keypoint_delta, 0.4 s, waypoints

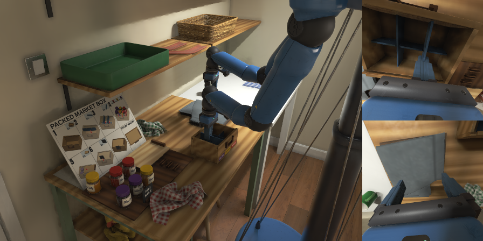R 170 638 1483, 0 100 0, -45 0 -89, 94. L 133 733 1173, 0 100 0, -57 0 -82, 3. Base. Camera 815, 0 48 88, 100 0 0

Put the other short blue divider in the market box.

R500500500 L500517500504500504498500497
